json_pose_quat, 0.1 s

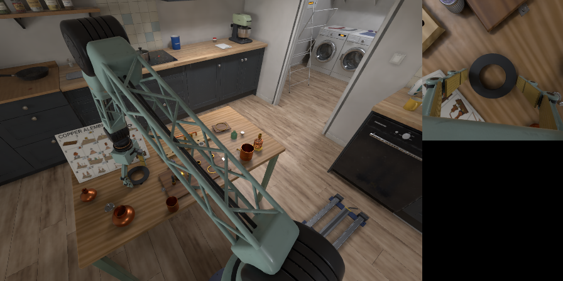R 831 190 22, 0 0 -100, -70 71 0, 147. Base. Camera 50 165 898, 61 -40 -68, -54 -84 0
{"arm": {"position": [0.831, 0.190, 0.022], "rotation": [0.001, 0.380, -0.925, 0.001], "gripper": 0.147}, "base": [0.000, 0.000, 0.000]}

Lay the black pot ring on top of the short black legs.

{"arm": {"position": [0.831, 0.190, 0.020], "rotation": [-0.001, 0.380, -0.925, 0.001], "gripper": 0.130}}
